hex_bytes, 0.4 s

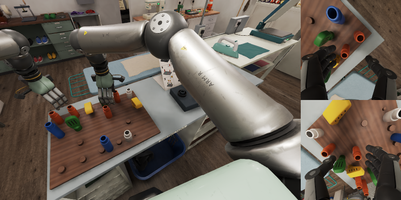R -208 448 451, 1 100 0, -2 0 -100, 77, tips 0 -48 145, 23 46 147, 0 46 147, -23 46 147. L -484 450 409, 0 100 0, -90 0 43, 76, tips 0 47 145, 23 -45 146, 0 -46 146, -23 -46 146. Base. Camera 1477, 0 73 68, 100 -1 0

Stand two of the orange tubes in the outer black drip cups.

8017FB8028008008006538008008008008008008008008008008008007FB8008018008008006638008008008008008008008008008008008007D4A427FB
